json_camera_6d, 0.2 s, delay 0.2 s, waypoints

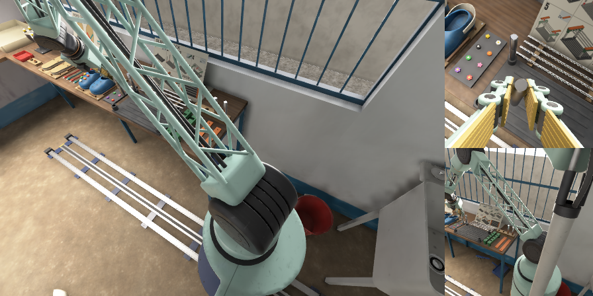R -576 -381 992, 6 6 100, 100 7 -7, 21. Base. Camera 843, 0 -58 -81
{"arm": {"position": [-0.576, -0.381, 0.992], "rotation": [0.072, -0.996, 0.056, 0.995, 0.068, -0.069], "gripper": 0.021}, "base": [0.000, 0.000, 0.000]}

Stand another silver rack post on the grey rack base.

{"arm": {"position": [-0.630, -0.381, 1.005], "rotation": [0.039, -0.998, 0.042, 0.999, 0.038, -0.023], "gripper": 0.000}, "base": [0.000, 0.000, 0.000]}
